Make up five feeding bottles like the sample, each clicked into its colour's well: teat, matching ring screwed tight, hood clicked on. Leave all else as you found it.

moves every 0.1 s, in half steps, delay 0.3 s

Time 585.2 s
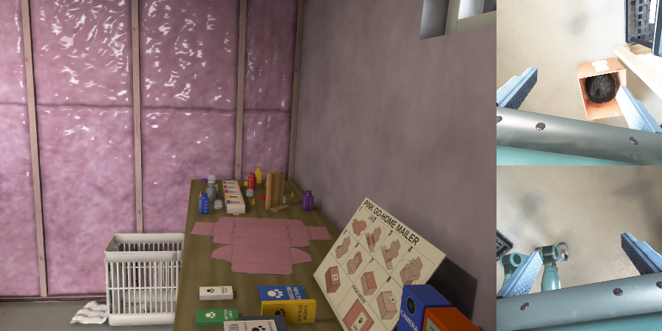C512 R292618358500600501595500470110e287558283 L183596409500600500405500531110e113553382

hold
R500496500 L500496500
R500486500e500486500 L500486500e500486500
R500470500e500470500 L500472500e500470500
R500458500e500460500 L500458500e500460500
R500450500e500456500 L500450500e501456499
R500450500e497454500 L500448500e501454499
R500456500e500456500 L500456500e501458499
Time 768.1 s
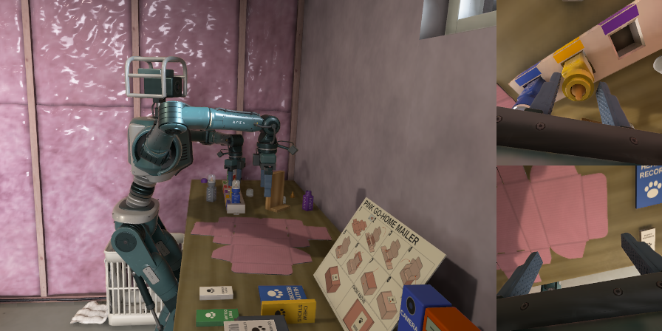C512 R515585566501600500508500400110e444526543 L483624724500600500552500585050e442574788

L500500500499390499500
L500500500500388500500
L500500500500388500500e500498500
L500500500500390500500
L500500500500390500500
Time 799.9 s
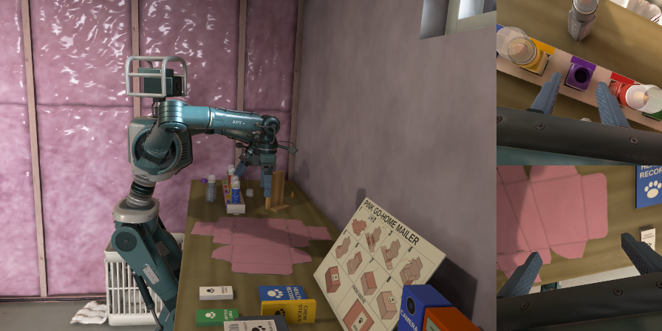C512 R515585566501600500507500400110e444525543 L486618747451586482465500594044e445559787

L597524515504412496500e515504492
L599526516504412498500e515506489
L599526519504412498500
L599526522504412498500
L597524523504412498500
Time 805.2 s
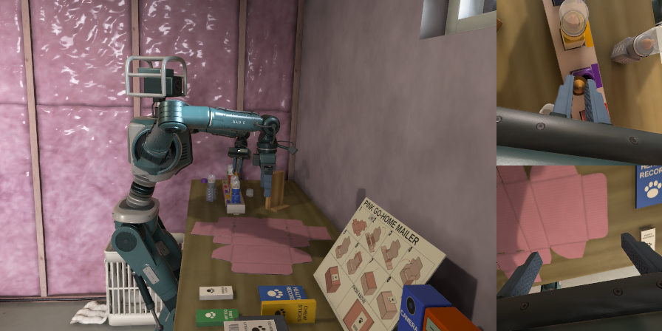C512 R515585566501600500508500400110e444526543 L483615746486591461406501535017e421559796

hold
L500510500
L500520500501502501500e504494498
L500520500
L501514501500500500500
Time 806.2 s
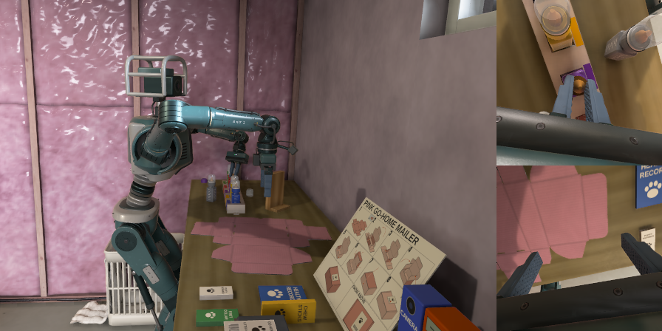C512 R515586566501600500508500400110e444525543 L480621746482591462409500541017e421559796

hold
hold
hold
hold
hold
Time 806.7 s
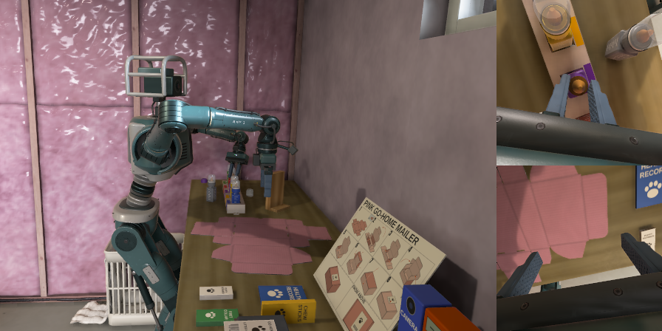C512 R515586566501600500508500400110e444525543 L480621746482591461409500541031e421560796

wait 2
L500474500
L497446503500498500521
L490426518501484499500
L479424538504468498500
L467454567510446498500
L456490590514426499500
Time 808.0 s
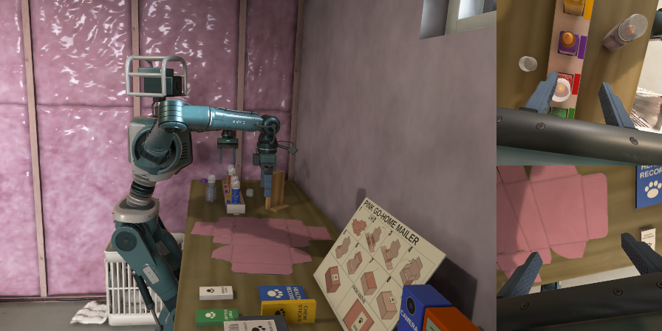C512 R515585566501600500508500400110e444525543 L471606766505595468401500486058e394565796

L443516602513418512500e451514477
L441516601509420514500e465510482
L441518601506420514500e477504487
L441518598505418515500e485498492
L441520595504418517500e496492499
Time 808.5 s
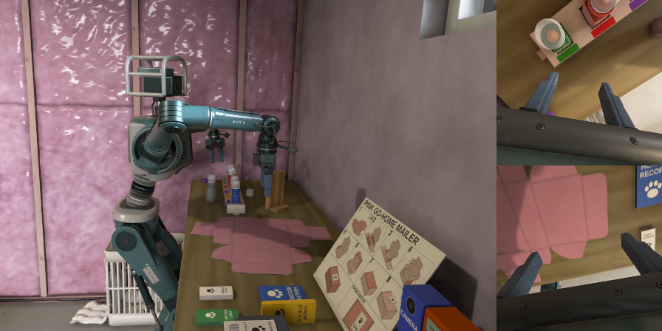C512 R515586566501600500508500400110e444525543 L456611794515598489441500420058e374572789

L444536592499424516500e503494503
L452556580499432513500e509498505
L469580553500456508500e507500504
L484594526500478506500e506502503
L495582509e506504503
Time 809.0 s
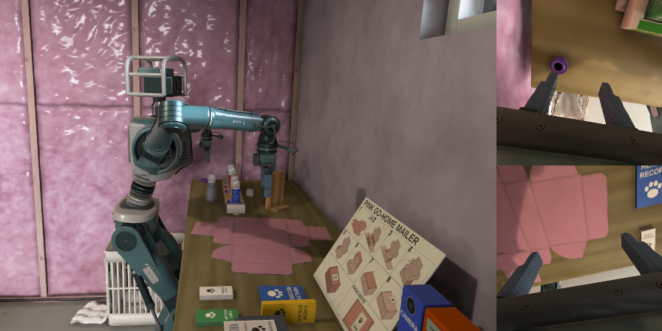C512 R515586566501600500508500400110e444525543 L439617822505600500514499401058e370572787

L501558501e504504501
L503528500
hold
L500500500
hold
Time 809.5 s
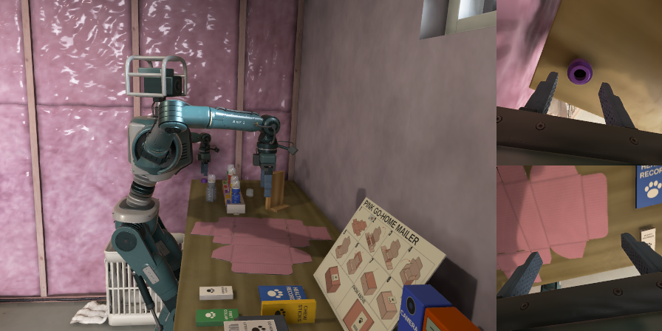C512 R515585566501600500508500400110e444525543 L435638829500600500536500407058e372573788

L500502500
L501516499
L500528497
L500530497
L501524499
L500520500
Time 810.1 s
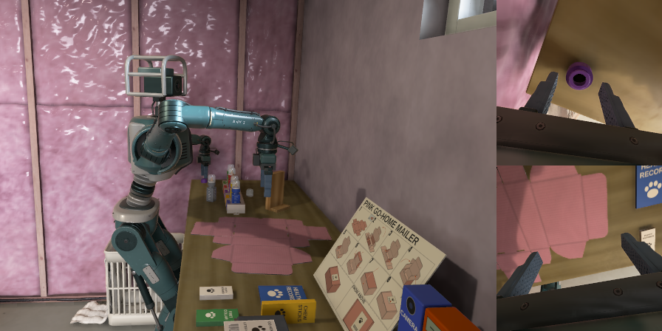C512 R515586566501600500508500400110e444525543 L435641829500600500536500407058e373572788

L500518500
L500510500
hold
hold
L500500500500500500473
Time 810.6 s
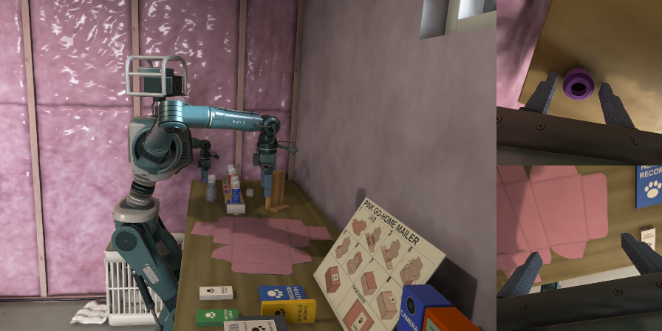C512 R515585566501600500508500400110e444525543 L435647829500600500536500407058e374572789

hold
hold
hold
hold
hold
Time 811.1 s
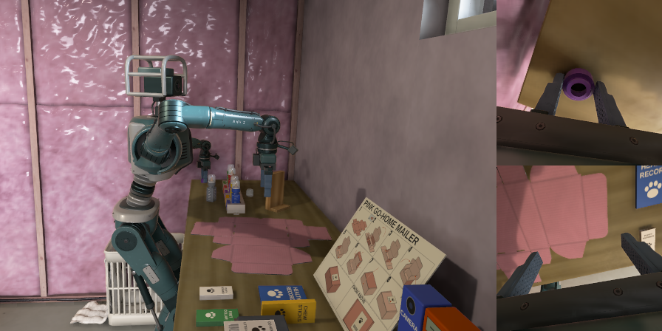C512 R515585566501600500508500400110e444525543 L435647829500600500536500407039e374572789

hold
L500500500500500500490
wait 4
L500474500e491504495
L502452491500496500500e485504492
L509450454500480500500e478502488
L516458417500466500500e469500483
L522464398500458500500e475502486
L524468393499456501500e482504490
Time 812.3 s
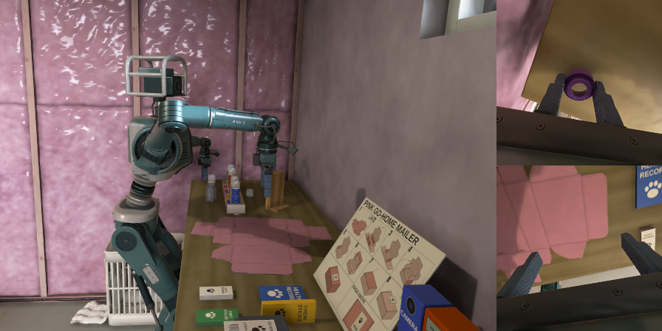C512 R515586566501600500507500400110e444525543 L435642828500600500537500407038e373573788

L524470393497456500500e490504493
L526470391497454500500e500502500
L530470392497452500500e516502509
L539468395499450501500e532498521
L547466400499448501500e555494531
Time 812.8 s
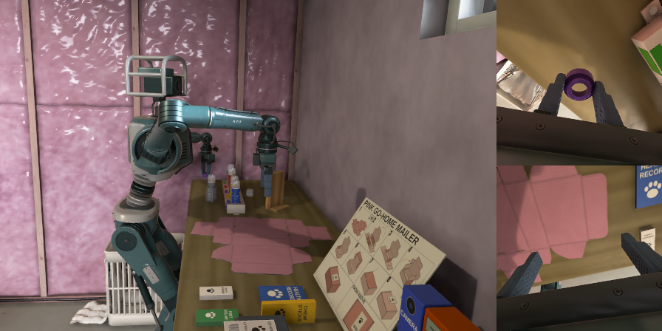C512 R515585566501600500508500400110e444525543 L440632801500600501569501427038e367574785

L553464405499448499500
L562462410499446499500
L571460419497442500500
L580460427497440500500
L584460433499440499500
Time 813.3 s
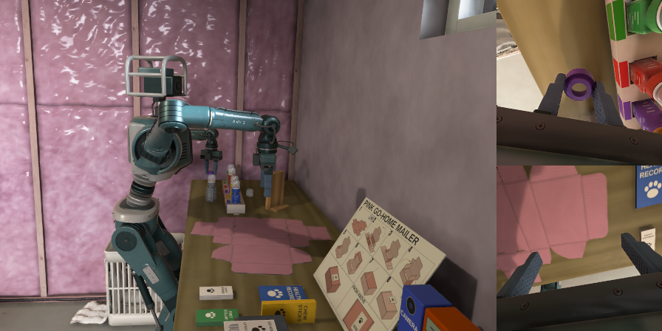C512 R515585566501600500507500400110e444525543 L451623773500600501595500467038e378572791

L586462438500442500500
L581468444499446499500
L555488460499462499500
L529510480499480499500
L511514494499492499500
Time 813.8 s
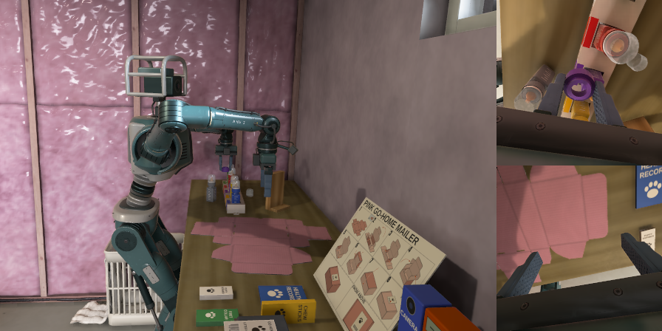C512 R515585566501600500508500400110e444525543 L472612753499600500598501522038e412559797

hold
L500500500
hold
L500502500500498500500
L500510500500492500500
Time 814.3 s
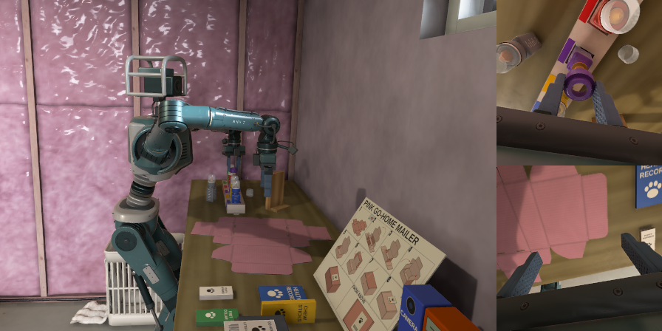C512 R515585566501600500508500400110e444525543 L481612747500600499592500540038e422556795

L500520500500484500500
L499532501501480501500e504498498
L499542501501480501500
L501534501501482499500
L500522500499482499500
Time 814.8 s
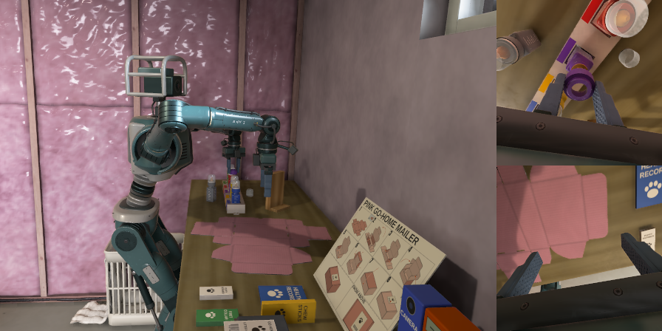C512 R515585566501600500508500400110e444525543 L480615747500600499588500548038e422557795

L500514500500488500500
L500512500
L500510500
L499508501
hold
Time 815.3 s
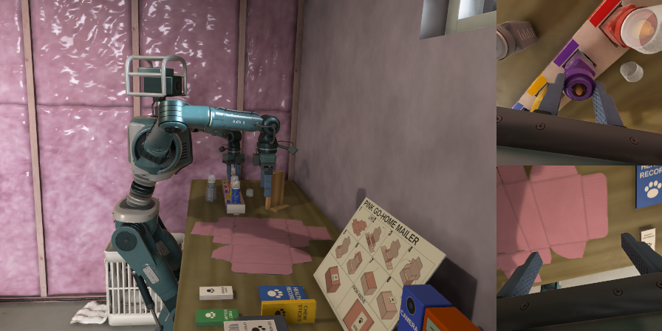C512 R515585566501600500508500400110e444525543 L481622747500600500580500560038e423557795

hold
hold
L500504500500548500500
L500504500500594500500
L500504500500610500500
L500504500500614500500e501496499
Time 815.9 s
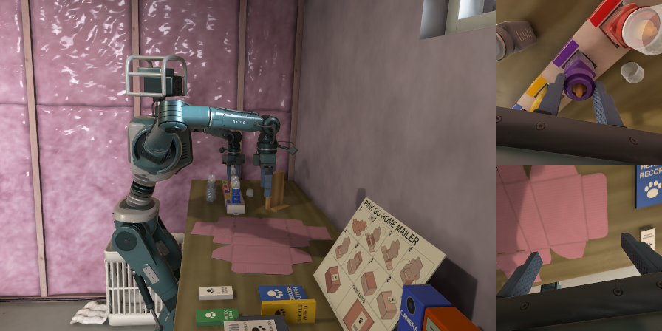C512 R515586566501600500508500400110e444525543 L481623747500600500580500560038e423557795

L500504500500614500500
L500504500500612500500
L500504500500612500500
L500504500500614500500
L500504500500614500500e500496500
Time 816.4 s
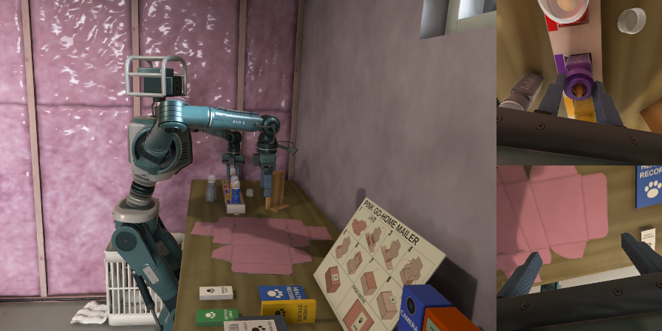C512 R515586566501600500508500400110e444525543 L480623747500600500594500466038e424557795

L500504500500612500500
L500504500500612500500
L500504500500612500500
L500504500500614500500
L500504500500614500500e496496502
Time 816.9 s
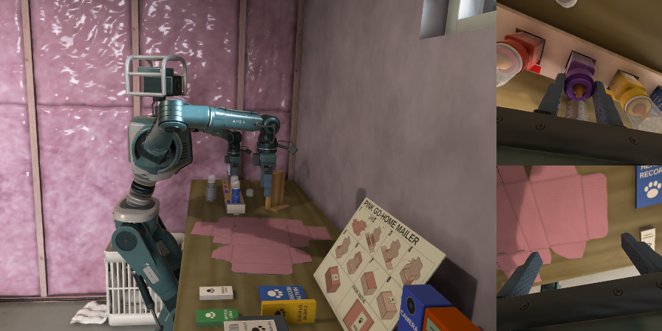C512 R515585566501600500508500400110e444525543 L480623747500600500516500401038e424557795

L500504500500612500500
L500504500500612500500
L500504500500614500500
L500504500500614500500
L500504500500612500500e501498499
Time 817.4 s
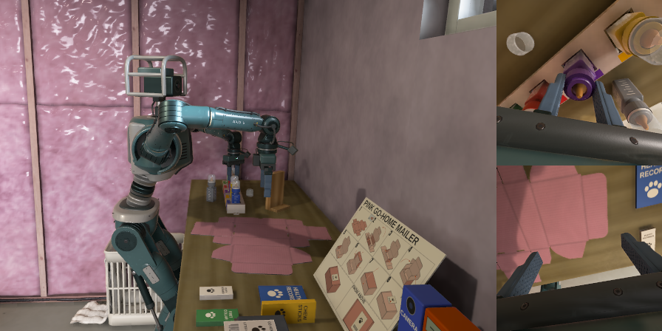C512 R515586566501600500507500400110e444525543 L480623747500600500421500438038e424557795

L500504500500612500500
L500504500500614500500
L500504500500614500500
L500504500500612500500e501498499
L500504500500612500500
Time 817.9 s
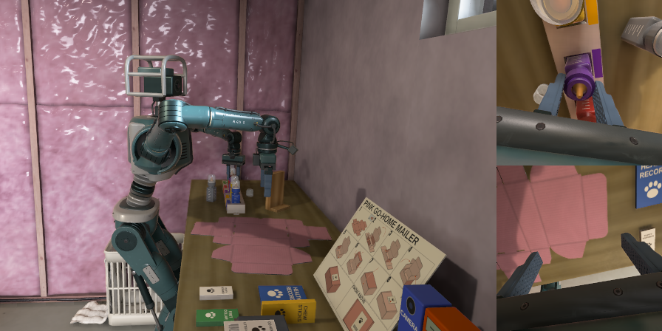C512 R515585566501600500508500400110e444525543 L481624747500600500408500539038e424557795

L500504500500612500500
L500504500500612500500
L500504500500612500500e501498499
L500504500500606500500
L500504500500566500500
